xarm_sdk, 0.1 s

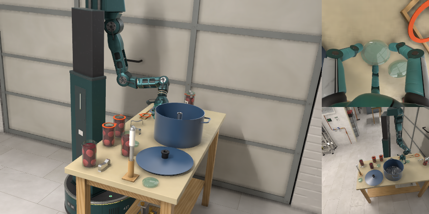R 212 -327 16, 1 0 -100, 82 57 1, 68, tips 0 -41 153, 38 22 153, -36 21 153. Base. Camera -1260 -1636 793, 70 63 -33, 68 -73 7
arm.set_servo_cartesian([212.4, -327.1, 15.6, 179.7, 0.3, 124.7])
arm.set_gripper_position(391)
arm.move_thumb(0.0, -41.5, 152.9)
arm.move_index(37.8, 21.9, 152.5)
arm.move_middle(-36.2, 20.9, 152.8)
base.move(0.0, 0.0, 0.0)

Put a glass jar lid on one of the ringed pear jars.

arm.set_servo_cartesian([209.8, -326.7, 21.9, 179.7, 0.4, 124.4])
arm.set_gripper_position(305)
arm.move_thumb(0.0, -35.5, 151.4)
arm.move_index(30.4, 17.9, 151.0)
arm.move_middle(-28.2, 16.4, 150.7)
base.move(0.1, 0.0, 0.0)
